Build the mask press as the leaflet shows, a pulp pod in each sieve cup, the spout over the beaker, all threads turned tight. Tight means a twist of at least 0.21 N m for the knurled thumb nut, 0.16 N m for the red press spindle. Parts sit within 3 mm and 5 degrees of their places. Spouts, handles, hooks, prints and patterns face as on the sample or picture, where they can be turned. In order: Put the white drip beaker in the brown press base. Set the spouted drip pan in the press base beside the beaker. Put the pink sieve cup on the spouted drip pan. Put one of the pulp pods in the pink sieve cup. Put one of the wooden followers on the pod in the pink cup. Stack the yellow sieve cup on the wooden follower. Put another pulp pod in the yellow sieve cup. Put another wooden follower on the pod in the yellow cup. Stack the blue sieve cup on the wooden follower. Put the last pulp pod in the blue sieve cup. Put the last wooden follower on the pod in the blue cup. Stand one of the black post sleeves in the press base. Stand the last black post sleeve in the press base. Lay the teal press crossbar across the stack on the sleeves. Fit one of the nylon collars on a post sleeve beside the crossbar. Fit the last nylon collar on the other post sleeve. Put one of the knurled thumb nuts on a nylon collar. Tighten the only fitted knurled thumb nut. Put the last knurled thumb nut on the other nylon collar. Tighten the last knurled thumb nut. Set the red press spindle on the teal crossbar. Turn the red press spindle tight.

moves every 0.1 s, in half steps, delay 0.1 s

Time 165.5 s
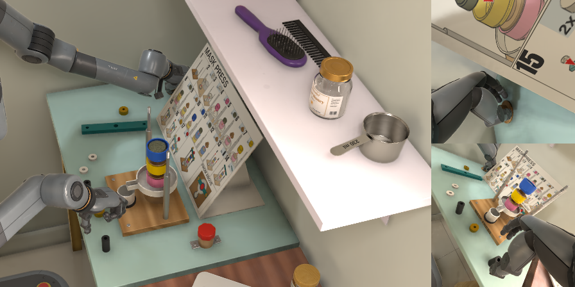C543 R454819514500600500573500569068t516504624i527589625m506589625r487540567e390752423 L495835669486588545405501469025t517473623i525432625m506431625r487458561e399761614

Lt500502500
hold
L500492500
L500476500
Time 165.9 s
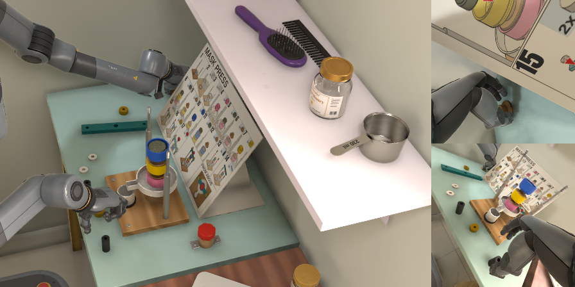C543 R454819514500600500573500569068t516504624i527589625m506589625r487540567e390752423 L495835669486588545405501469037t517480624i526427624m506426625r487460566e399761614

L499468502494500498500
L497474501484500496500
L496482505477500493500
L499488504471500491500
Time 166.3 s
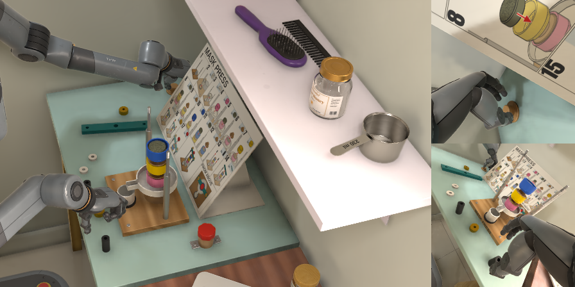C543 R454819514500600500573500569068t516504624i527589625m506589625r487540567e390752423 L495830669488592538405501469037t517480623i526427624m506426625r487460566e396761616

L498492506469498492500
L499492504467500491500
L500492504470500490500
L499492504471500491500
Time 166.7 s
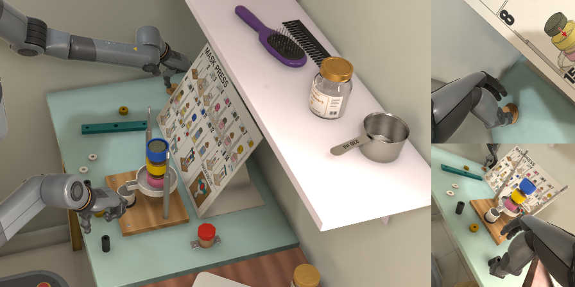C543 R454819514500600500573500569068t516504624i527589625m506589625r487540567e390752423 L495828670495598517405500468037t517480623i526427624m506426625r487460566e394760620

L499494502475500492500e498486521
L501494503483500495500
L499496502490500498500
hold
